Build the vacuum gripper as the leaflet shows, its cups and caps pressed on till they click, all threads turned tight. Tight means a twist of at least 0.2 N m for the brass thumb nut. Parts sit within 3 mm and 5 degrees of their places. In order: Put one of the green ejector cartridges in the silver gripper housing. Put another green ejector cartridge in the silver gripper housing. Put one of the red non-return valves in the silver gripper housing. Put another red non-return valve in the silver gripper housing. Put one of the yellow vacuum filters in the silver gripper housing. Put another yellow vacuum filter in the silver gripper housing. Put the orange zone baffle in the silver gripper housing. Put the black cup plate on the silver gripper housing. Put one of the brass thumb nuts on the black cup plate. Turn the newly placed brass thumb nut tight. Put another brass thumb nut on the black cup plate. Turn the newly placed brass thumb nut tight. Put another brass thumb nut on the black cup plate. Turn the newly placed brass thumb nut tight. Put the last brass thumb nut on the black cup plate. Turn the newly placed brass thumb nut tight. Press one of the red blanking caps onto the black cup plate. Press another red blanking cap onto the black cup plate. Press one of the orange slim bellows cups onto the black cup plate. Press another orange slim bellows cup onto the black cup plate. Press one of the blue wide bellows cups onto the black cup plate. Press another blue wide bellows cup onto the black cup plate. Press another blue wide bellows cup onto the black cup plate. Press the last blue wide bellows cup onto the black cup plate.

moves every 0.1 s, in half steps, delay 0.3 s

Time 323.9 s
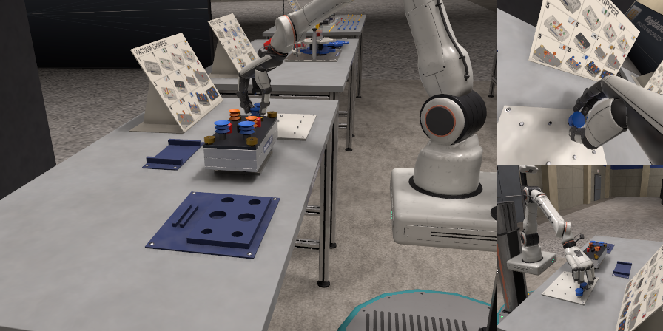C522 R497606642500600500428500569035t521538677i534593679m509595678r486557594l469555585e589503552

Rt503525494i498487497m500491496r500500496l501501496
Rr500500496
R502496499t503523494i498487496m499489496r500500496l501501496
R502482499r500500496l501501496
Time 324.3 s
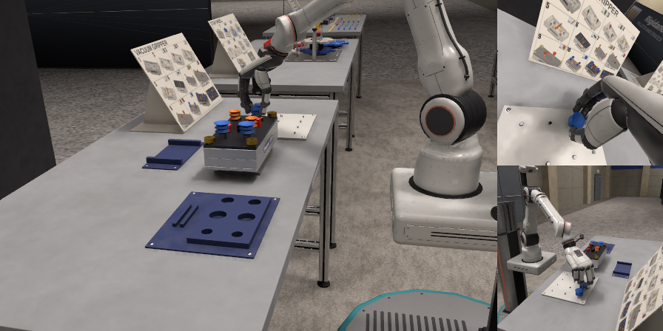C522 R497606642500600500428500569032t521537677i534590678m509591678r486557594l469555584e589503552

R501464497r500500496
R498440490t503523493r500501496l500501497
R497424480500502500500r500501496l500501497
R494418455500506500500t503525493i498486496r500501496l500501497
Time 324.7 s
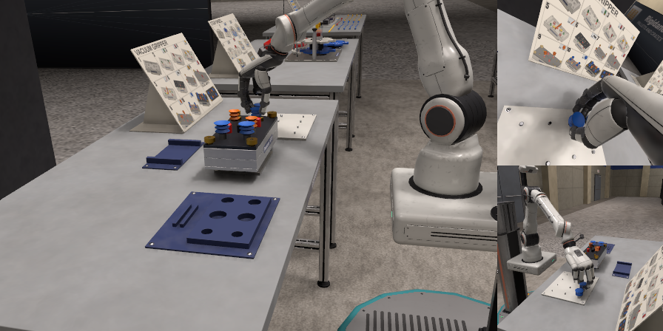C522 R497605642500600500428500569030t521539677i534590678m509591678r486557588l470557579e589503552

R489422431499508498500t503528492i497484495m500488495r500501496l500501497
R485436414501508497500t504531491i497483495m500486495
R483452402499510498500t504531490m500486494r499502498l500501498
R482466396499510498500
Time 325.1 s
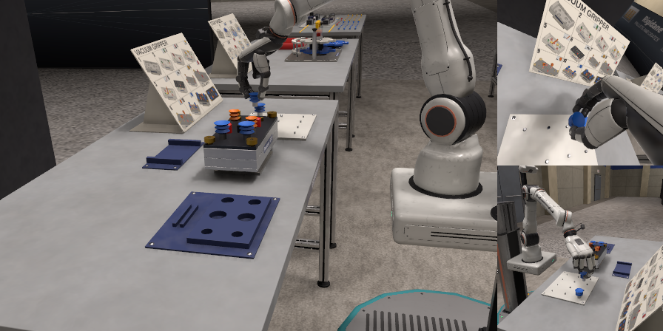C522 R496591637499600500429499571029t521539676i534590678m508591678r486558583l470558575e593500546

R482474394499510498500r499502499
R481482392497512499500
R480488390497512499500
R482494389497510499500
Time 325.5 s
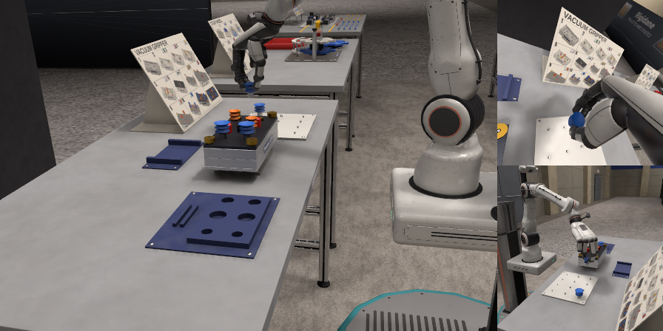C522 R493580620499600501434499575029t521540676i534590679m509591678r486559580l469559573e600497535

R480498390497510499500
R483502397497510499500
R483508408497510499500
R489516436497506499500
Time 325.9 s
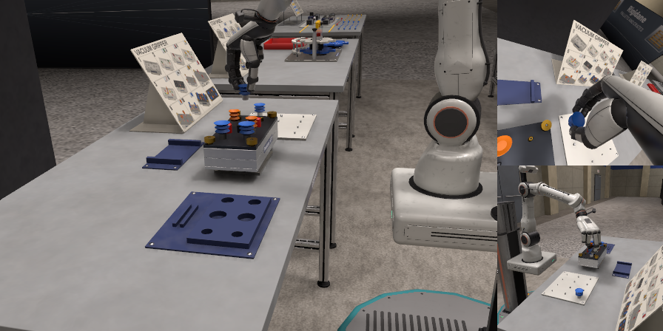C522 R489577594499600501442499581029t521540676i534590679m509591678r486560580l469559572e606496529

R494520462497504499500
R498514484
hold
hold
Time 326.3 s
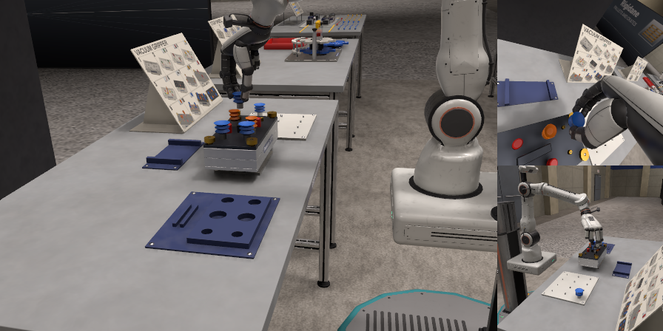C522 R486577576499600501448498585029t521540676i534590679m509591678r485560580l469559572e607496527

hold
hold
R503500501
R503500503
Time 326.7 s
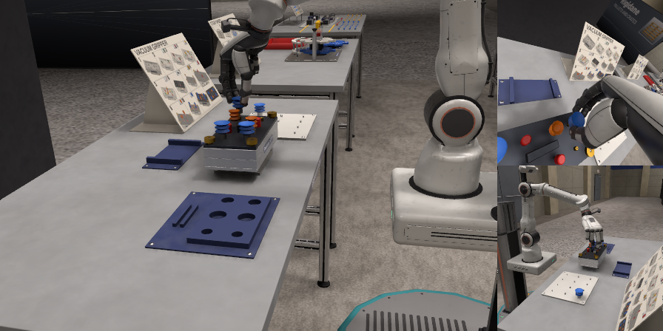C522 R485580572500600500449499586029t521540676i534590679m509591678r485560580l469559572e606496527

hold
hold
hold
R501500502
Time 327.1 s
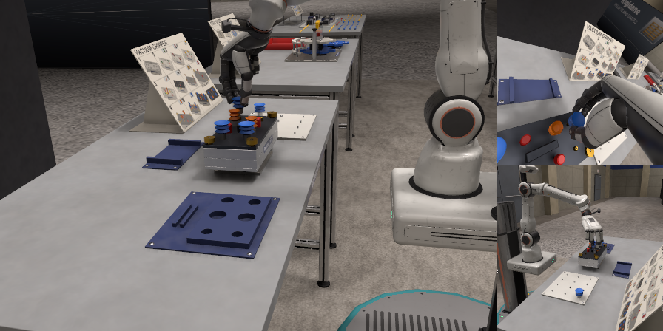C522 R485580573500600500448500586029t521540676i534590679m509591678r485560580l469559572e607496527

R501502502498500501500
R501510502
R500518500
R500520500
R502518499
R502518499
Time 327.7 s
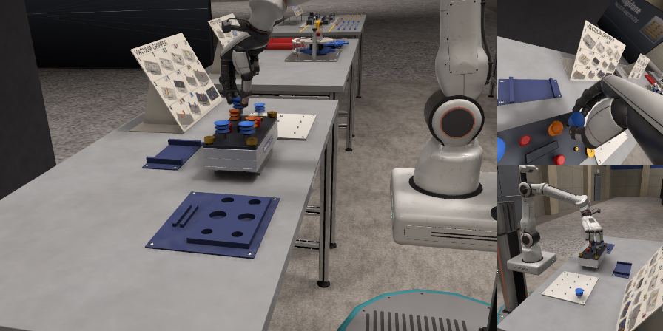C522 R485581573500600499448500586029t521540676i534590679m509591678r485560580l469559572e606496527

R500516500
R503520501
R503524501
R503524501
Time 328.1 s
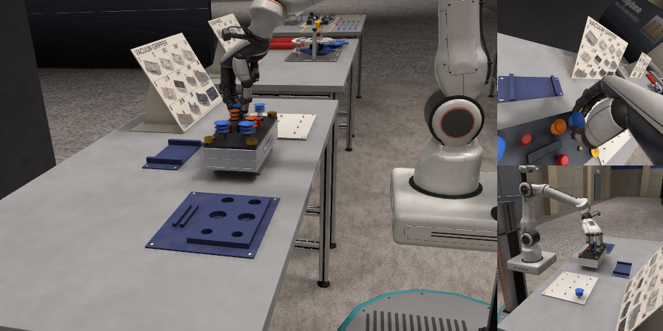C522 R485585573499600499448500586029t521540676i534589679m509591678r485560580l469559572e605496528

hold
R502514499
R502506499499500498500
R503498501
R503492501
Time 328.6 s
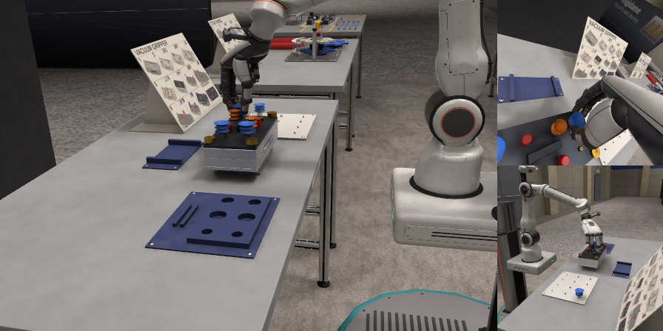C522 R485586573499600499448500586029t521539676i534589678m509590677r485560580l469559572e605496528

R502490499
hold
hold
Rt502516496i498491497m499492497
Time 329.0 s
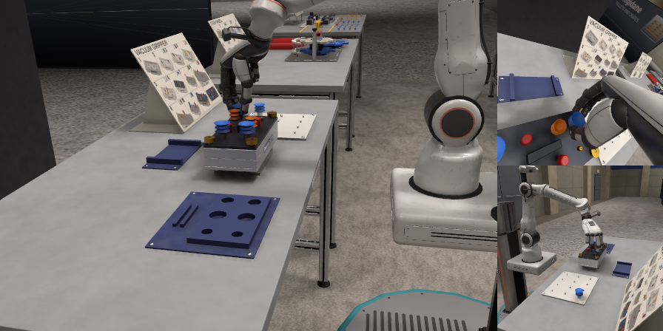C522 R485585573500600499448501586029t521539676i534589679m509591678r485560580l469559572e605496528

Rt500501500i500499500m500499500
Rt500499500i500501500m500501500
Rt500499500i500502500m500502500
Rt500499499m500502499
Rt500498499i500502499m500502499
Rt501496499i499507499m500504499r500499502l501498504
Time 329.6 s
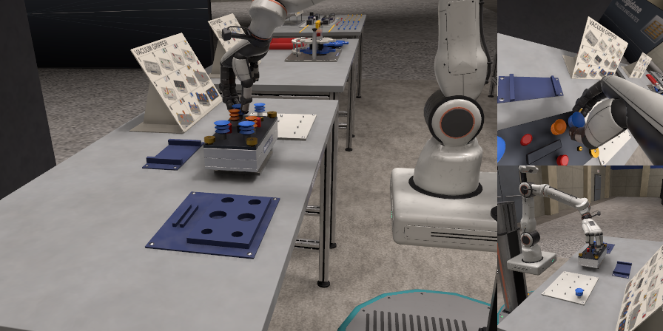C522 R485585573500600499448500586032t521537677i535591679m509592678r485560580l469559572e605496528

Rt501497500r500497509l500498504
Rt501500501i499504500l501497508
Rt500502501m500500501r500499505l500499505
Ri500499500m500500501r500500503l501500504
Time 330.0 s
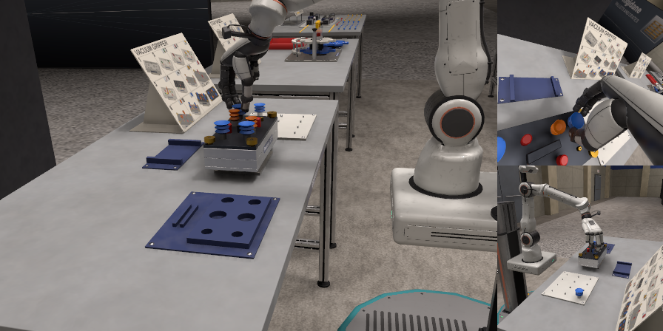C522 R485584573499600499448500586038t521535676i534594678m509595677r486560580l469559573e606496527

Ri500499500r500500503l501500502
R501490502l501500502
R501476502r500500503l500500502
R503466507t500497500i500502500m500503500r500500503l500500502
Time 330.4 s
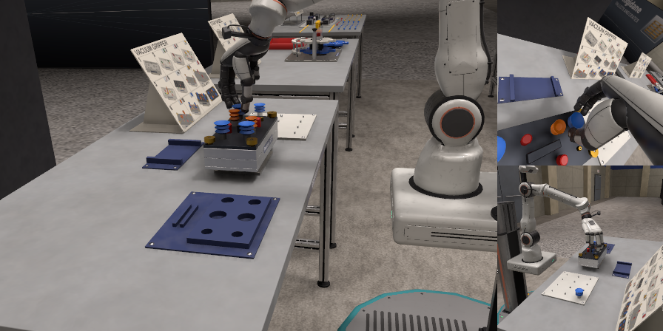C522 R485584573499600499448500586041t521535677i534598678m509597678r486557589l469556580e605496527

R506466517
R511472541i500502500l501499501
R517482568500502500500l501499501
R520492588500504500500
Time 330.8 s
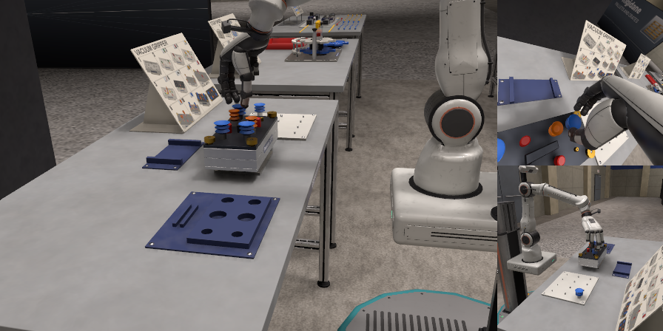C522 R485581573499600499448500586041t521535677i534598678m509597678r486557592l469556582e606496527

R520496599500504500500
R523500600502504499500
R523500602502504499500
R523504602
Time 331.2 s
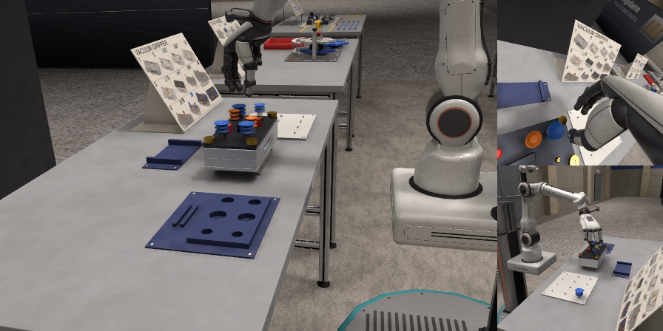C522 R487576584500600499449501586046t521533677i534600678m509600678r486557594l470555584e606496528

R523506602503504501500
R523510602
R522512599504504500500
R522516599504504500500
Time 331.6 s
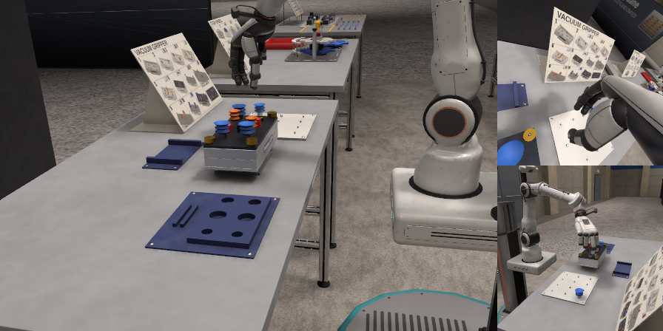C522 R492576609500600498451502587046t521533677i534600678m509600678r486557594l470555584e601497533

R522522599503504501500
R521532597503504501500
R522542592
R519554578504504500500
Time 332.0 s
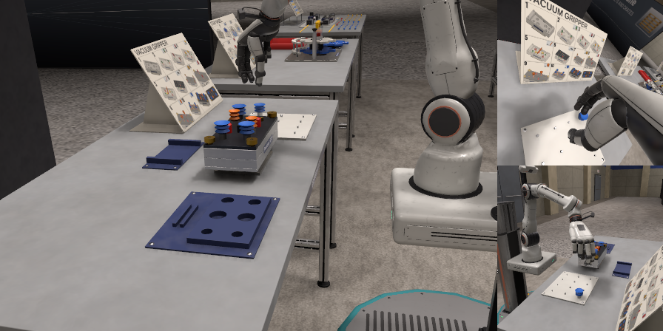C522 R496579631500600499453501588046t521533677i534600678m509600678r486557594l470555584e595499540

R515564563
R509564541
R505554519
R501536502
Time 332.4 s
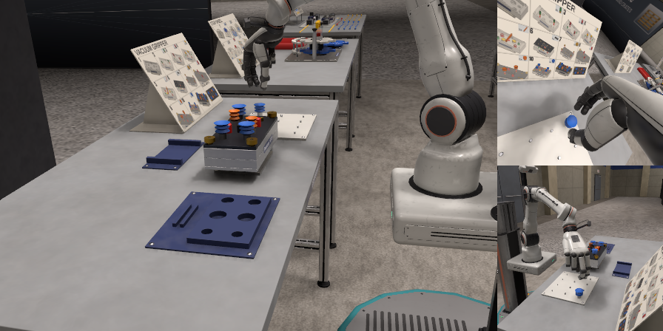C522 R500588651500600499455501590046t521533677i534600678m509600678r486557594l470555584e589502551

hold
hold
R501498497
hold
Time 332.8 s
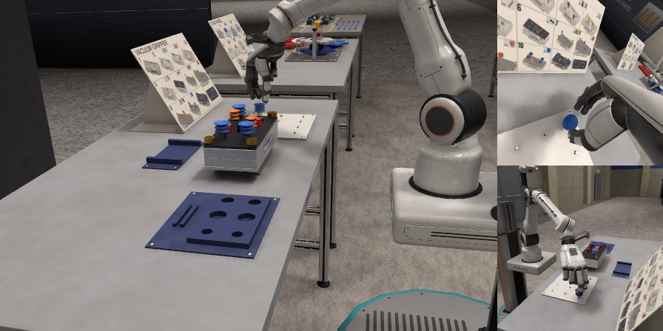C522 R501600657500600500456500590046t521533677i534600678m509600678r486557594l470555584e586505556

hold
hold
R501496497
hold
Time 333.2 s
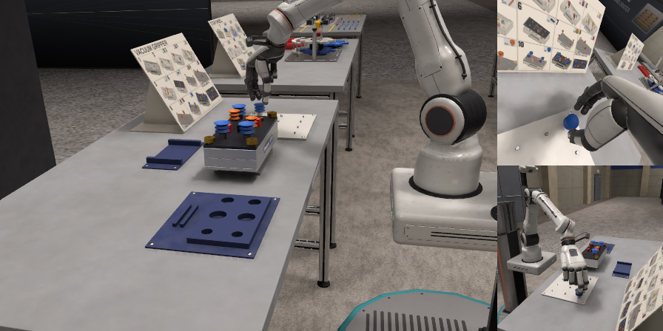C522 R501601657500600500456500590046t521533677i534600678m509600678r486557594l470555584e586505556

hold
R501498497
hold
R501500497
R499512496
R499524496
R499528496
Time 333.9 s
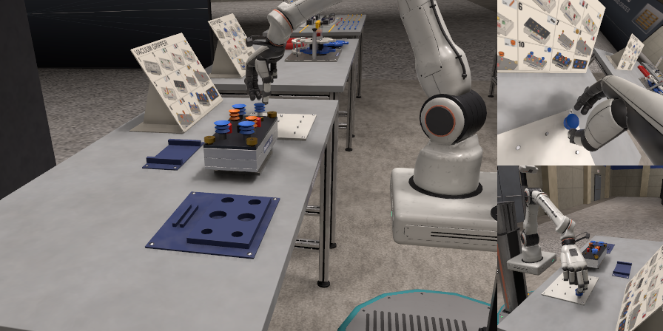C522 R501600657500600500456500590046t521533677i534600678m509600678r486557594l470555584e586505556

R501522497
R501512497
hold
hold
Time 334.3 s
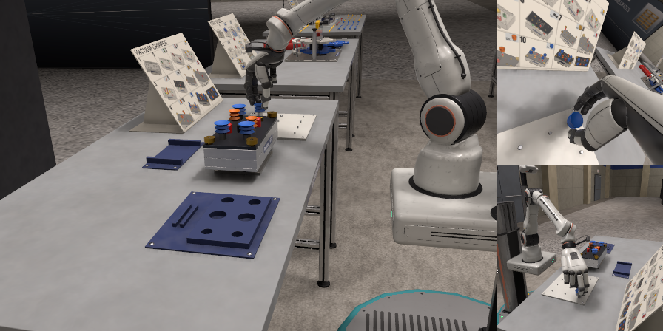C522 R500605656500600500456500590046t521533677i534600678m509600678r486557594l470555584e585506557

Rt500503500i500497500m500497500
Rt500506500i500495500m500494500
Ri500495500
Rt500505500i500495500m500494500
Rt500504500i500495500m500494500
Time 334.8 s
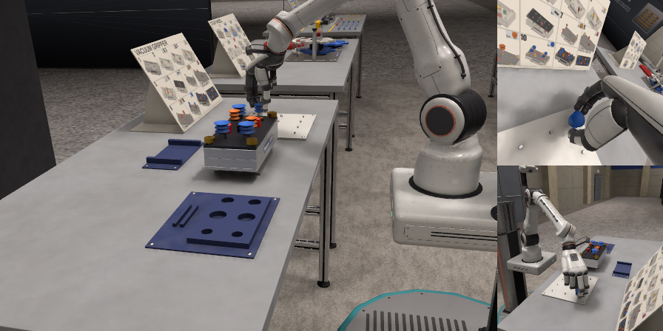C522 R500606656500600500456500590043t521534677i534598678m509599678r486557594l470555584e585506557

Rt500499500i500495500m500494500
Rt500506498i500498499m500497498r500500499
Rt502519495i499493498m499493496r500501496l500501497
Rt503531490i498489496m499489494r500500496l501500496
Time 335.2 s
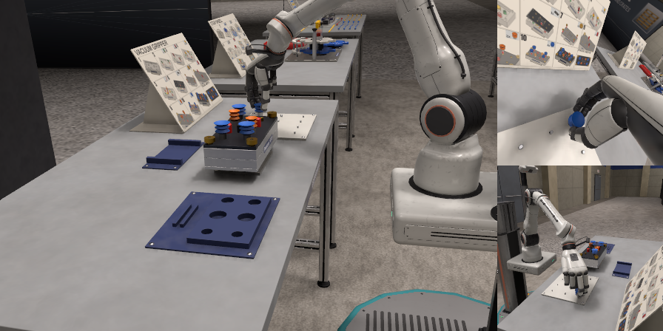C522 R500606656500600500456500590033t521538677i534593678m509592679r486557594l470555584e585506557

Rt503531491i498486496m499487495r500500496l501501496
R502496499t503530491m500486495r500500496l501501496
R502484499i498485496r500500496
R501468497r500501496l500501497
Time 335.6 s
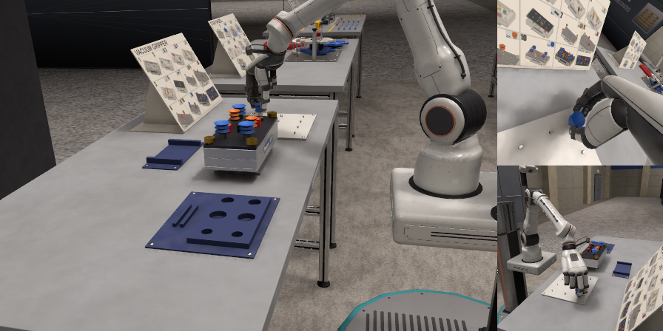C522 R500607656500600500456500590030t522541676i534592678m508592677r486557590l470556581e585506557

R501446491m499485494r500501496l500501497
R501434480
R500426460i497485495r500501496l500501497
R500428436
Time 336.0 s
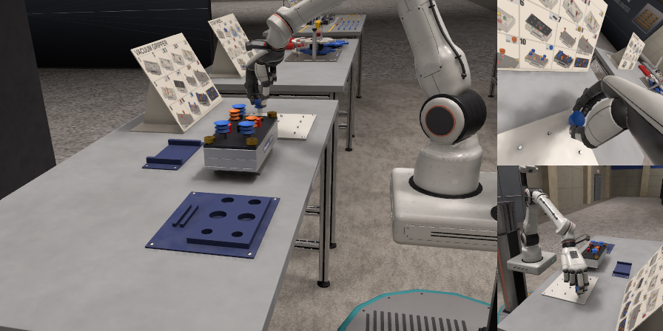C522 R500602656500600500456500590029t522541676i534592678m509592678r486558586l470557577e585505556

R501438416r500501497l500501497
R501452406497500499500
R500464402r499502498
R498472398
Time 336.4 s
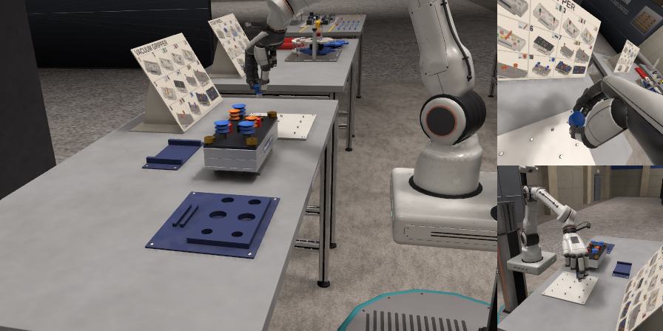C522 R500587646499600501456499590029t522541676i533592678m508592678r486559582l469559574e591501548

R499478396
R499484396
R499488396
R499492396
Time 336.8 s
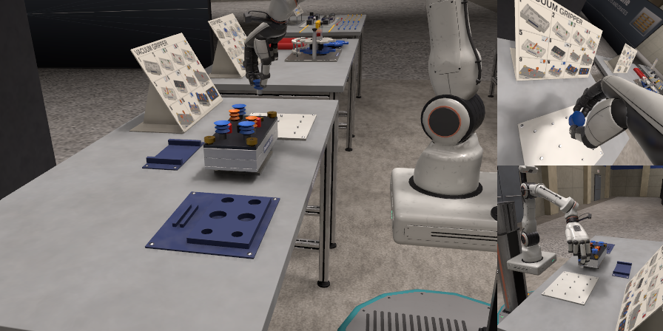C522 R500580625499600501456499590029t522541676i533592678m508592678r486560580l469559572e599497536

R499494396
R499496396t502529491r500501499
R499498396
R499500396
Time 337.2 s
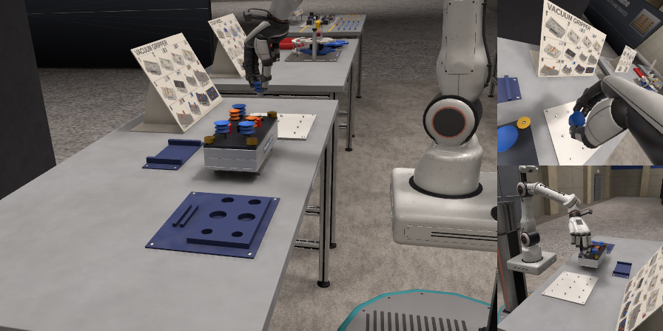C522 R500577602499600501456499590029t522541676i533592678m508592678r486560580l469559572e609496528

R500504402
R498508415
R499516441
R500518466
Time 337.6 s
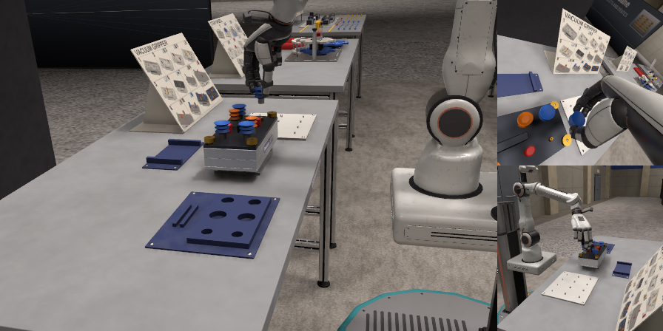C522 R501577580499600501456499590029t521541676i533592678m508592678r486561579l469559572e618496524

R501514487497500499500
hold
hold
hold
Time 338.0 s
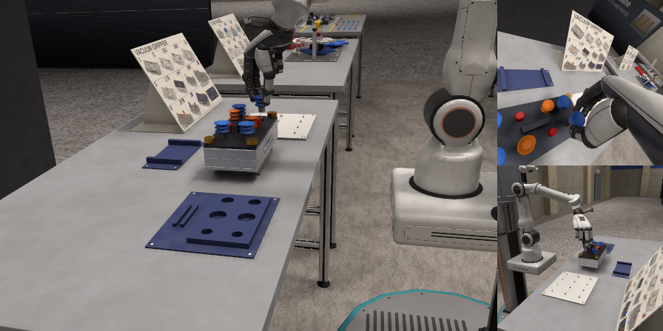C522 R501580569500600501456499590029t521541676i533592678m508592678r486561579l469559572e620496525

hold
hold
R501500502
hold
R501500502
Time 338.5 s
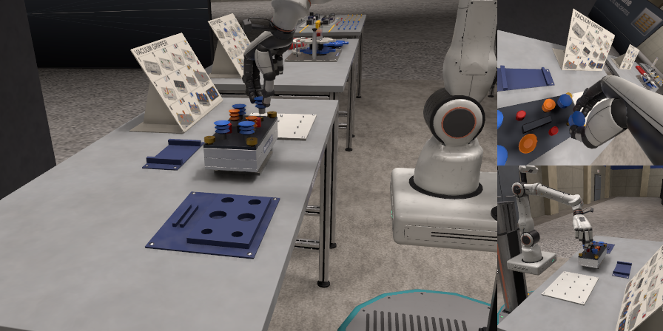C522 R501580569500600500456500590029t521541676i533592678m508592678r486561579l469559572e620496525

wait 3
R501502502499500503500
R501508502
R501516502
R500520500
R502520499
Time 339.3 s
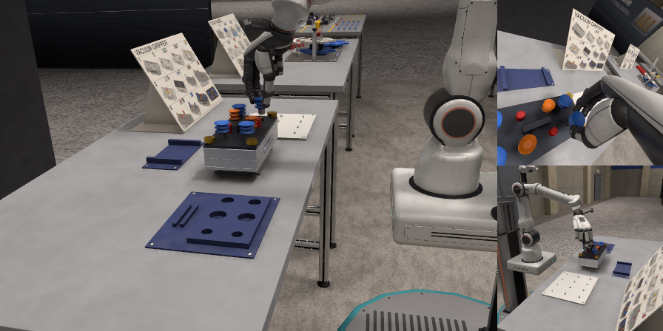C522 R500580569499600500456500590029t521541676i533592678m508592678r486561579l469559572e620496525

R502520499
R501520502
R501518502
R503524501
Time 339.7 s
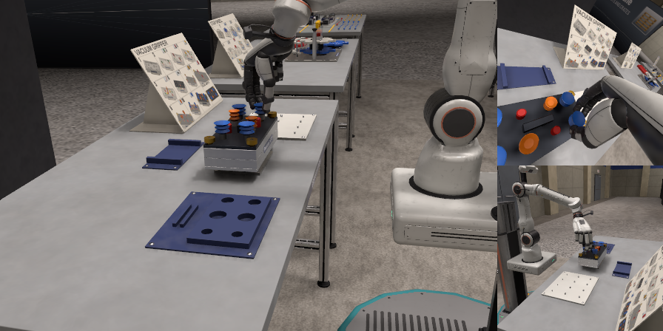C522 R500585569499600499456500590029t521541676i533592678m508592678r486561579l469559572e619496525

R503524501
hold
R503514501
R503506501
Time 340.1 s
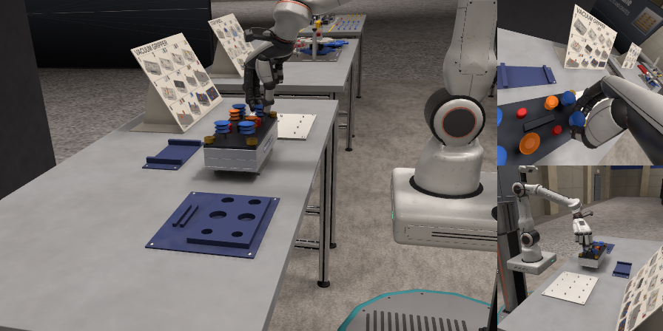C522 R500586569498600500456500590029t521541676i533591677m508591677r486561579l469559572e619496525

R503498501
R503492501
R501492502
R501492502
hold
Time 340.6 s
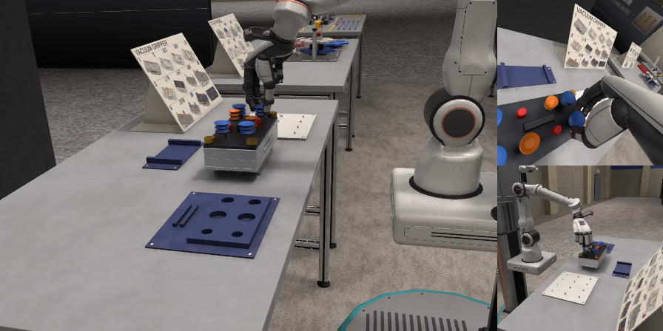C522 R500586569499600499456500590029t521541676i533592678m508591677r486561579l469559572e619496525

hold
Rt501515496i499493498m500493497
Rt500501500i500500501m500499500
R503492501t500499500i500501500m500501500
Rt500499500i500502500m500502500
Rt500499499i500502499m500502499
Rt500499500i500502500m500503500
